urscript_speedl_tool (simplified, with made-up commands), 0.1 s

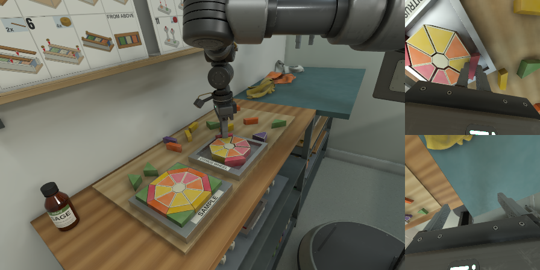R 485 146 1113, 0 100 0, 77 0 63, 110. L 44 364 677, 0 100 0, -12 0 99, 17. Base. Camera 420, -5 47 88, 100 10 0

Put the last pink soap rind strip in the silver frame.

right: speedl(in_tool([0.000, 0.000, 0.000, 0.00, 0.00, 0.00]), a=5)
right: rq_move(0)
left: speedl(in_tool([0.000, 0.000, 0.000, 0.00, 0.00, 0.00]), a=5)
left: rq_move(182)
set_base([0.000, 0.000, 0.00])
